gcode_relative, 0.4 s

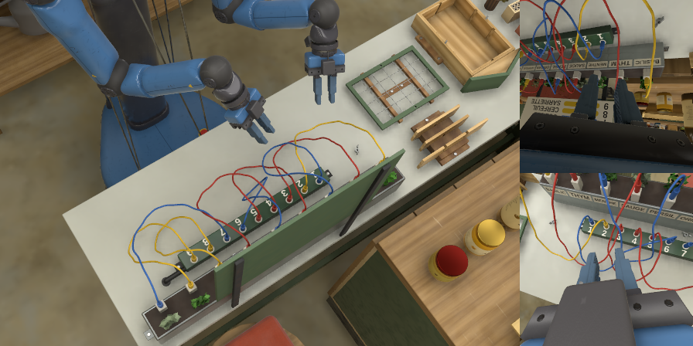R 500 93 245, 58 27 -76, 43 -90 0, 26. L 495 288 237, 59 -27 -76, 42 91 0, 26. Base. Camera 997 -348 1620, -28 25 -93, 56 83 6

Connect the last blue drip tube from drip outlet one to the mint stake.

T1 G91 G1 X-11.0 Y-4.7 Z4.5
T2 G91 G1 X-7.2 Y4.7 Z10.3
